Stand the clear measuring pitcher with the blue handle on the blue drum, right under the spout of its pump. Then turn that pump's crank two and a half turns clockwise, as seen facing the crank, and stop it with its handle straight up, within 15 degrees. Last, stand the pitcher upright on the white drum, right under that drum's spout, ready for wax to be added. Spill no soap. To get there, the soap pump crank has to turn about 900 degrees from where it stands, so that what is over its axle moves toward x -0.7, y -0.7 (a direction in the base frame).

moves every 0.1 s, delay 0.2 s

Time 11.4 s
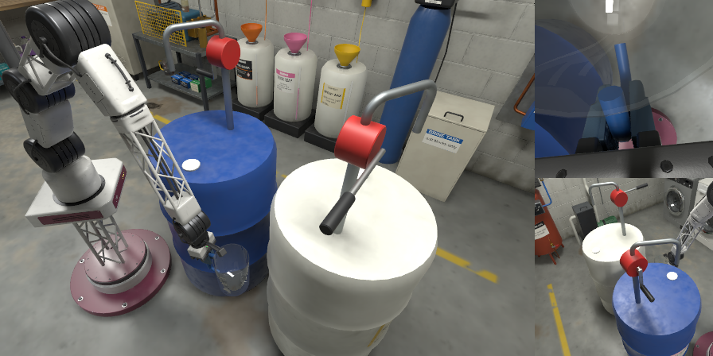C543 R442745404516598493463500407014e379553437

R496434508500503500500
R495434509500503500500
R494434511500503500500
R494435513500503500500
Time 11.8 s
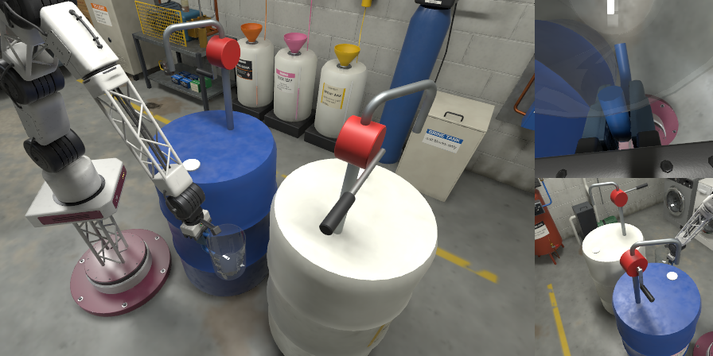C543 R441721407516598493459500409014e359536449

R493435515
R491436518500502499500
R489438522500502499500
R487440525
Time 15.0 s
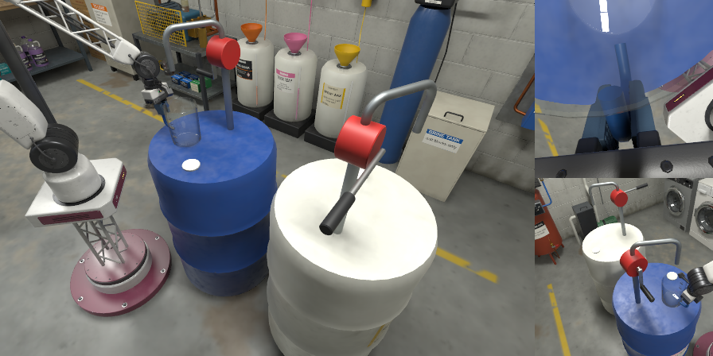C543 R389661525516598492453500412014e269515480

R500500500500500500540
R500500500500500500540
R500500500500500500540
R500500500500500500540
R500500500500500500535
hold
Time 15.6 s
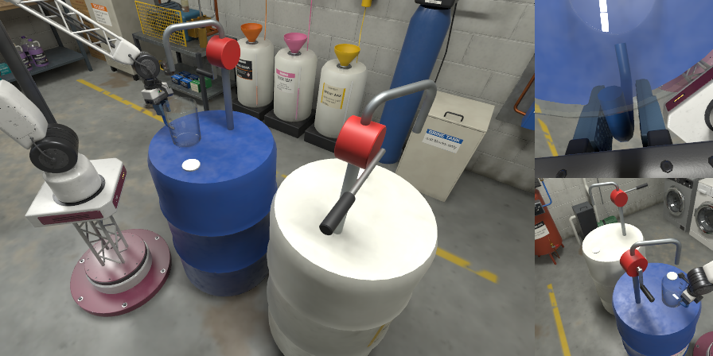C543 R389661525515598492453500412032e269515480

hold
hold
hold
hold
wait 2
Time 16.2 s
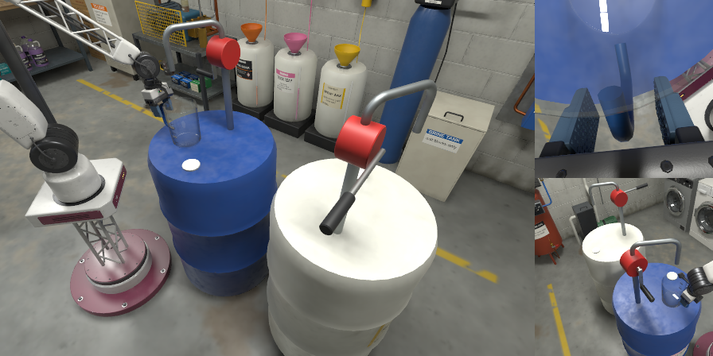C543 R389661525515598492453500412054e269515480

hold
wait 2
Re497506499
hold
R501500500e495508498
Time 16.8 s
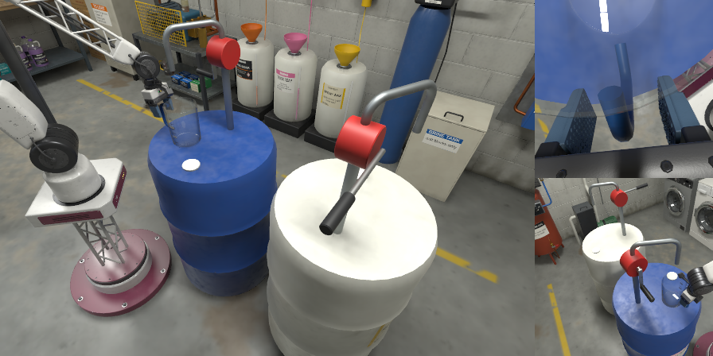C543 R389661525515598492453500412060e269515480

Re495509498
Re493509497
Re494508497
Re494508497
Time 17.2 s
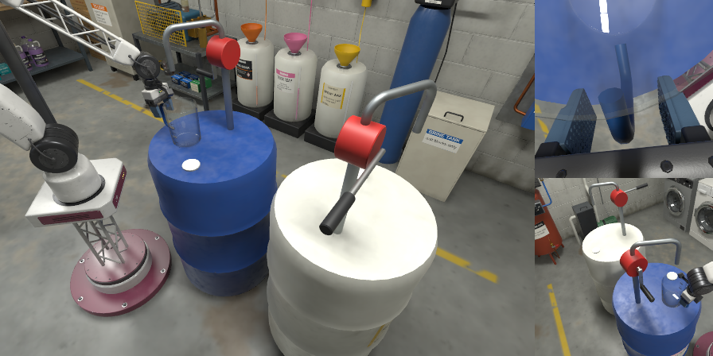C543 R389661525515598492453500412060e267518479

R499498501
R491493505e487506492
R485486511499501498500
R484480519496501493500
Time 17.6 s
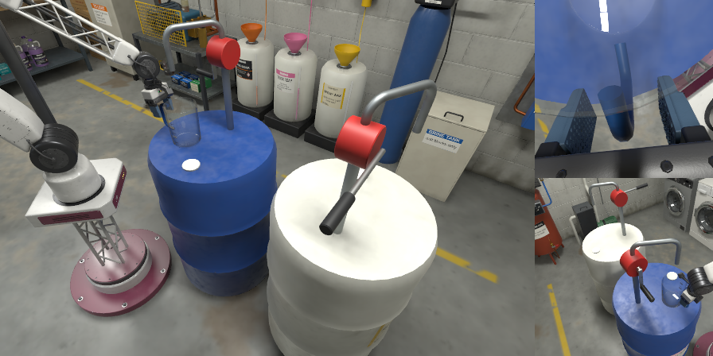C543 R389661525515598492453500412060e264521478

R487477525494501489500
R496477527492501485500
R508480528489502481500
R516484528487502478500
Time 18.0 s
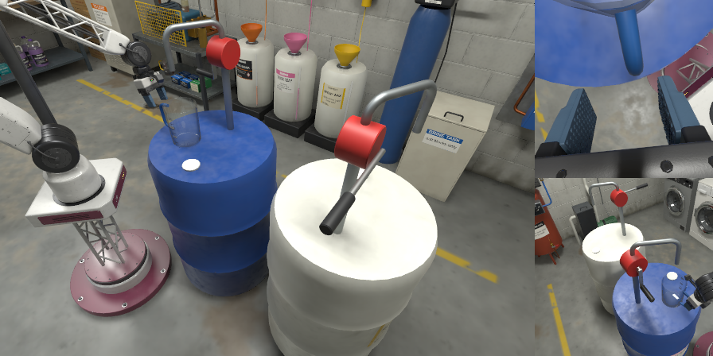C543 R383652533527595485451500413060e257523470

R520485527487502477500
R521486525487502477500
R523486524487502477500
R524487524486502477500
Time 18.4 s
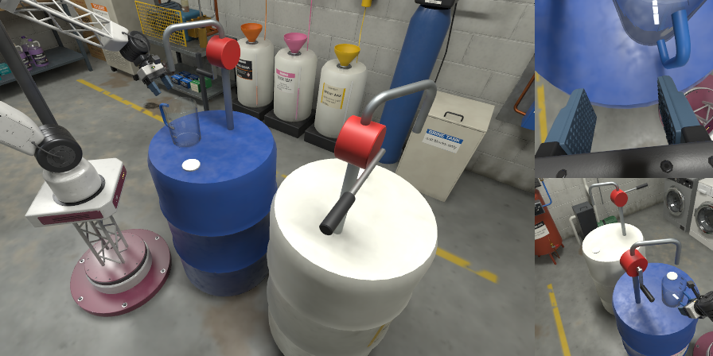C543 R390645545554578467449499414060e265524468

R524487524486502477500
R524486523486502477500
R524486522485502478500
R524486522485503478500
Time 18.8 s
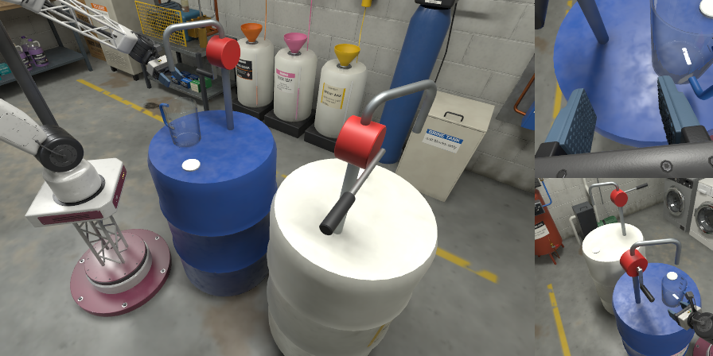C543 R399639555574548453446500416060e278525479

R523487520486503479500
R520489516488502482500e523516529
R516491512490502486500e516517520
R511495506493501491500
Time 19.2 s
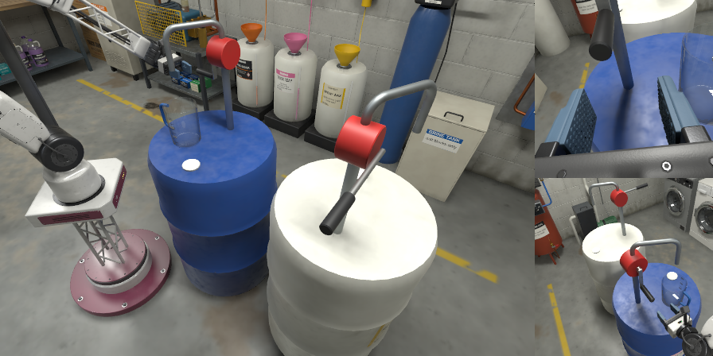C543 R409633564581513444443500418060e292528495

R505498502
hold
hold
hold
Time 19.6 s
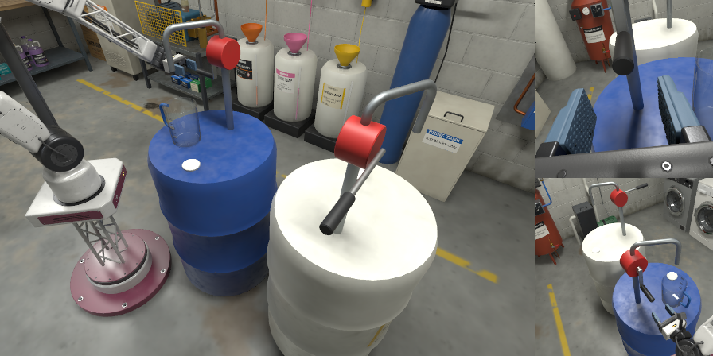C543 R413631567582500442442500418060e296532501

hold
R507500494
R516501488
R524501483
R528501480
R529500479
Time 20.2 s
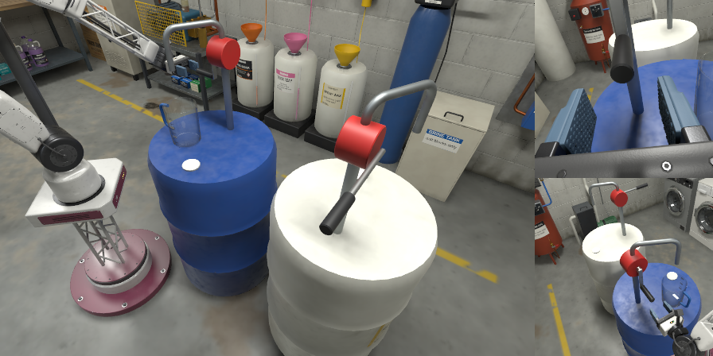C543 R417631564582500442442500418060e297532501

R528500480
R523500484
R516500488500500500460
R508500494500500500460
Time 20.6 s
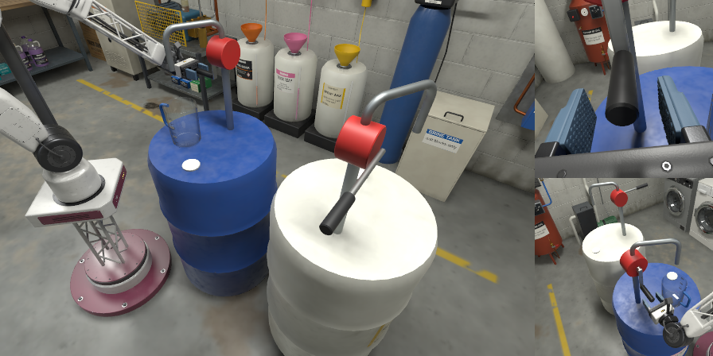C543 R429631555581500442442500419060e300533501

R502500498500500500460
R500500500500500500460
R500500500500500500463
hold
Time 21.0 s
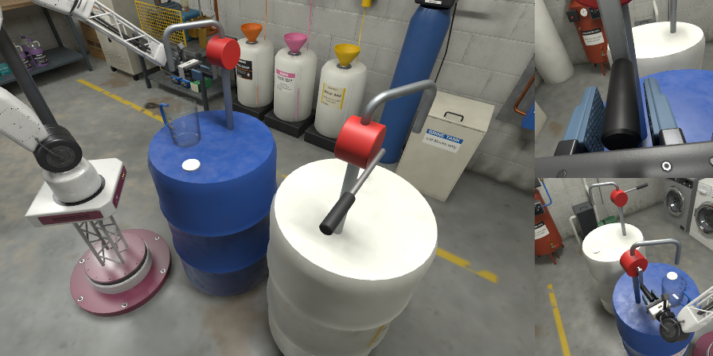C543 R432631553581500442442500419030e301533501

hold
hold
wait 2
R510498513
R520494528
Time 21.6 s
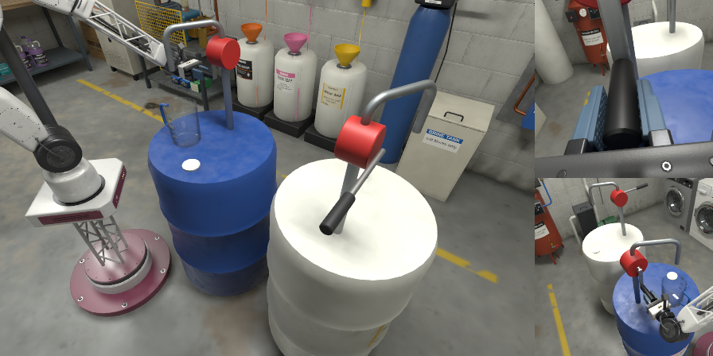C543 R432631553581500441441500419026e301533501

R530480541
R533465546
R530448541
R522437531
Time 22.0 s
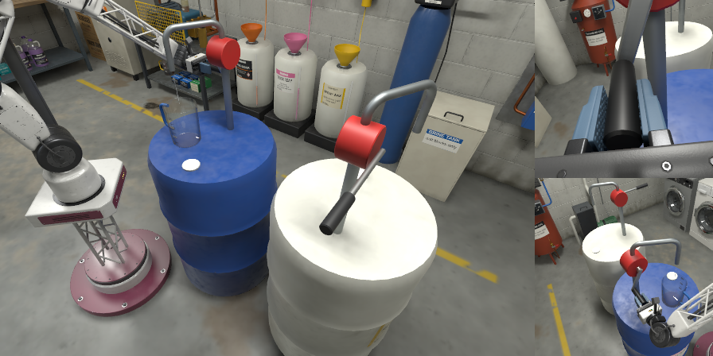C543 R441626565581500441441501419026e307534507

R511428516
R500426501
R488428484
R478436469
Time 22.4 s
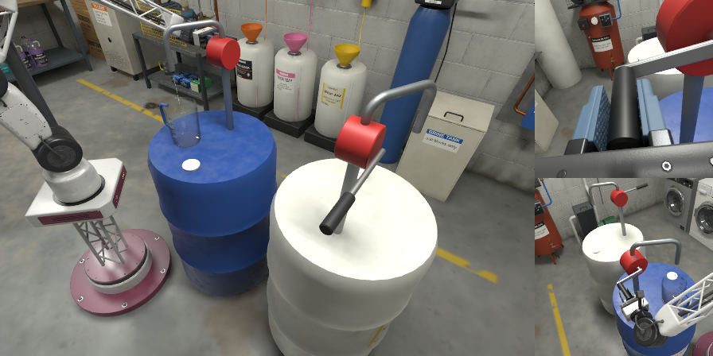C543 R448601575581500442442501419026e308531509

R467451454
R460468444
R456491439
R456508439
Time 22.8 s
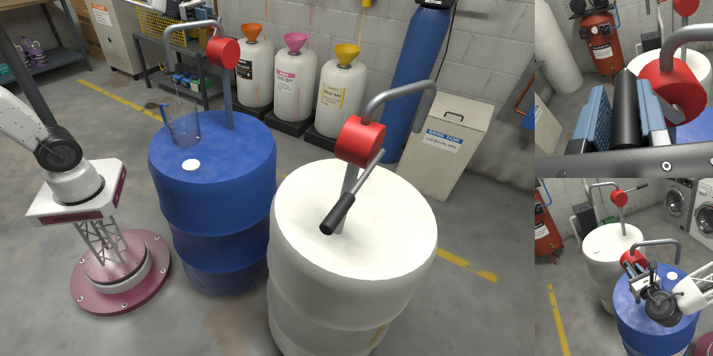C543 R439575562581501442442503419026e293525494

R460528444
R465544451
R473560463
R482568475
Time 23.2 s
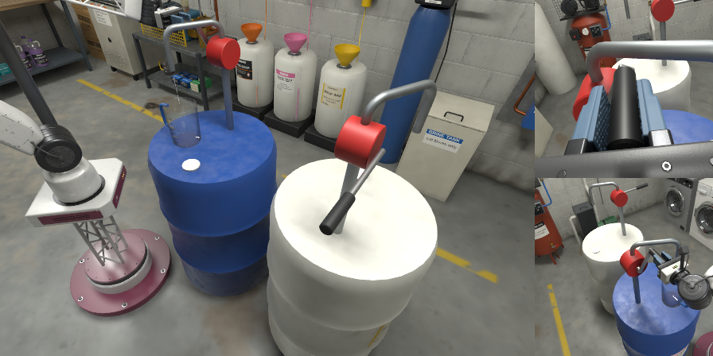C543 R422580539581501441441502419026e271526475

R493574490
R504574505
R515569521
R524561533
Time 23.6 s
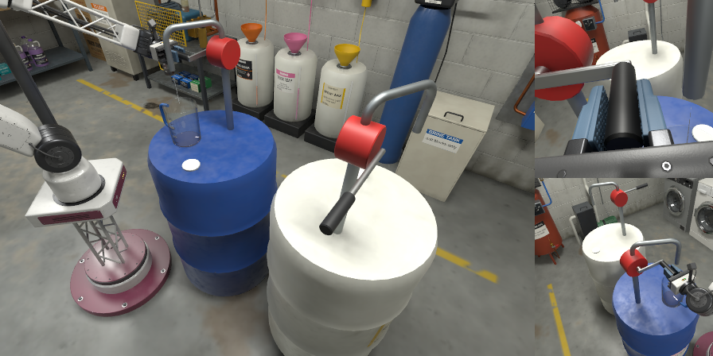C543 R416604531581500442442501419026e268530473

R533546545
R538529553
R542509558e553504549
R542491558
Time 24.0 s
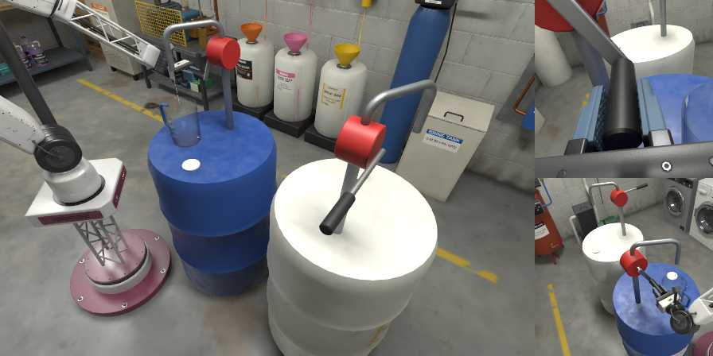C543 R427630545581500442442501419026e290533491

R539471554
R533454547
R524440534
R515432522
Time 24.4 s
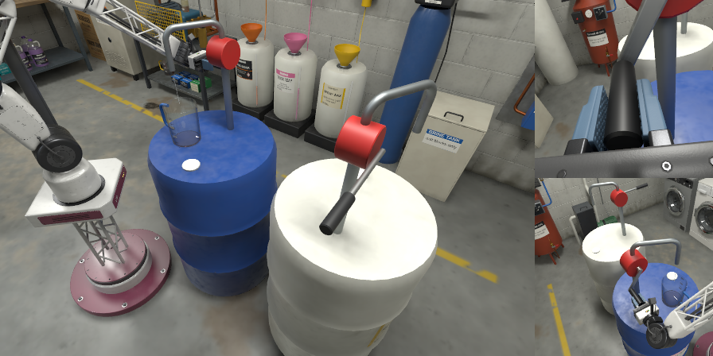C543 R443624568581500441441501419025e308535508

R504426506
R493427491
R481432474
R471444460
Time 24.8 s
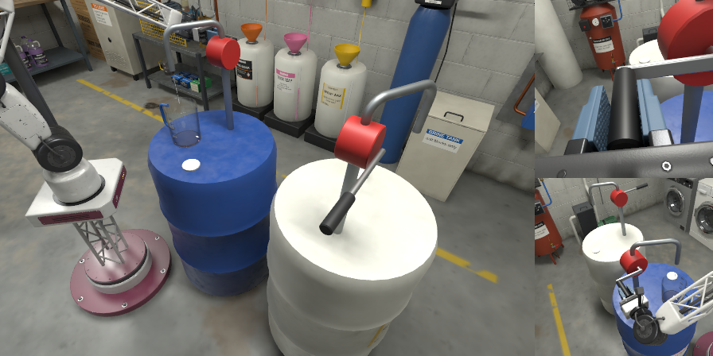C543 R448596575581500442442501419026e307531507

R462463447
R457482440
R456504438
R458521441
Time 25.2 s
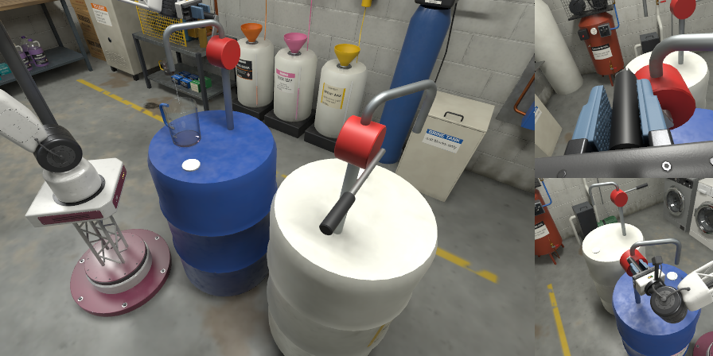C543 R437574559581501442442502419025e289526490

R463539449
R469554457
R479566470
R488572484
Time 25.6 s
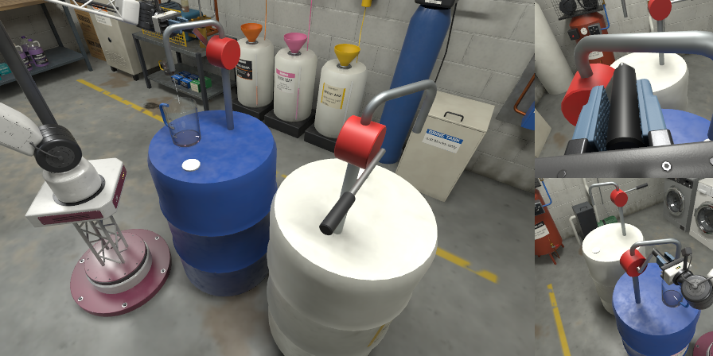C543 R421583536581500442442501419025e269528473

R500575500
R511573514
R522565530
R531554542
